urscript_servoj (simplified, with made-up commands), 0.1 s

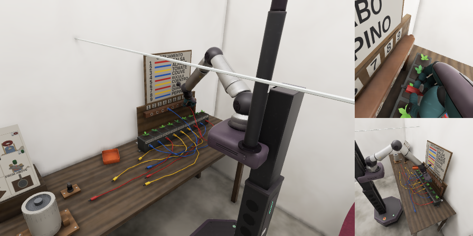R joints 21 62 6 74 110 -33 -44, 679 -268 205, 37 6 -93, -2 -100 -7, 1, tips 17 36 105, 18 59 107, 7 45 62, -10 43 56, -22 42 51. Torso joints 830. Base. Camera -361 864 834, 64 -64 -43, -70 -72 3
servoj([0.3719, 1.0852, 0.1116, 1.2861, 1.9279, -0.5791, -0.7634])
rq_move(252)
set_thumb([0.017, 0.036, 0.105])
set_index([0.018, 0.059, 0.107])
set_middle([0.007, 0.045, 0.062])
set_ring([-0.010, 0.043, 0.056])
set_little([-0.022, 0.042, 0.051])
set_torso([0.830])
set_base([0.000, 0.000, 0.0000])

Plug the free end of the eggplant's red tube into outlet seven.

servoj([0.3949, 1.1420, 0.1994, 1.1425, 2.0359, -0.7475, -0.9661])
rq_move(255)
set_thumb([0.021, 0.057, 0.092])
set_index([0.023, 0.038, 0.093])
set_middle([0.007, 0.044, 0.063])
set_ring([-0.010, 0.043, 0.055])
set_little([-0.021, 0.042, 0.050])
set_base([0.000, 0.000, -0.0001])
